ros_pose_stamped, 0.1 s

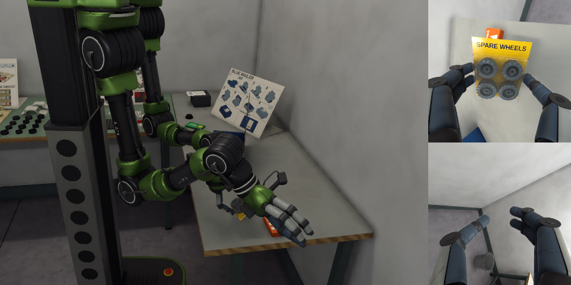R 515 -539 1119, 68 -67 -29, -13 -50 86, 33, tips 0 -26 146, 12 25 147, -12 25 146. L 444 -127 893, 66 0 -75, -71 -31 -63, 78, tips 0 47 145, 12 -48 147, -12 -48 147. Base. Camera 310 -1077 1613, 3 89 -46, 100 -2 4
right_pose: {position: {x: 0.5150, y: -0.5386, z: 1.1189}, orientation: {x: 0.792, y: 0.133, z: 0.348, w: 0.483}}
right_gripper: {position: 0.0333}
right_thumb: {thumb_x: 0.0000, thumb_y: -0.0256, thumb_z: 0.1457}
right_index: {index_x: 0.0115, index_y: 0.0251, index_z: 0.1466}
right_middle: {middle_x: -0.0115, middle_y: 0.0246, middle_z: 0.1465}
left_pose: {position: {x: 0.4436, y: -0.1270, z: 0.8935}, orientation: {x: -0.755, y: 0.551, z: -0.288, w: 0.208}}
left_gripper: {position: 0.0783}
left_thumb: {thumb_x: 0.0000, thumb_y: 0.0471, thumb_z: 0.1453}
left_index: {index_x: 0.0115, index_y: -0.0484, index_z: 0.1466}
left_middle: {middle_x: -0.0115, middle_y: -0.0483, middle_z: 0.1467}
base: {forward: 0.0000, left: 0.0000, turn_left: 0.000}

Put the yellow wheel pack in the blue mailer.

right_pose: {position: {x: 0.5149, y: -0.5385, z: 1.1189}, orientation: {x: 0.792, y: 0.133, z: 0.347, w: 0.484}}
right_gripper: {position: 0.0335}
right_thumb: {thumb_x: 0.0000, thumb_y: -0.0259, thumb_z: 0.1457}
right_index: {index_x: 0.0115, index_y: 0.0255, index_z: 0.1467}
right_middle: {middle_x: -0.0115, middle_y: 0.0249, middle_z: 0.1465}
left_pose: {position: {x: 0.4309, y: -0.0838, z: 0.9099}, orientation: {x: -0.617, y: 0.685, z: -0.308, w: 0.235}}
left_gripper: {position: 0.0634}
left_thumb: {thumb_x: 0.0000, thumb_y: 0.0284, thumb_z: 0.1435}
left_index: {index_x: 0.0115, index_y: -0.0317, index_z: 0.1456}
left_middle: {middle_x: -0.0115, middle_y: -0.0326, middle_z: 0.1458}
base: {forward: 0.0001, left: -0.0002, turn_left: 0.000}
